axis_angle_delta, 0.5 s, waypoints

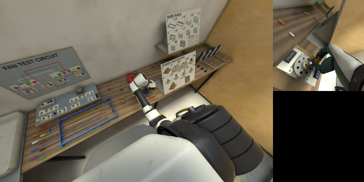R 423 -366 894, 1 1 -100, 4 -100 -1, 13, tips 15 33 124, 24 61 125, 6 62 125, -10 41 57, -21 41 52. Base. Head -29 55. Camera 54 -36 1553, 50 -28 -82, -49 -87 0

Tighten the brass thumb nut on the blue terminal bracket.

position: 0.0 -0.1 0.0; rotation: 0.00 0.03 -1.00 29.9; gripper: 0.0; thumb: 0.2 0.9 -0.3; index: -0.2 -0.5 -0.1; middle: 0.0 -0.4 -0.1; ring: -0.1 0.2 -0.2; little: 0.0 0.0 0.0
base: 0.0 0.0 -0.1
head: -0.2 0.0
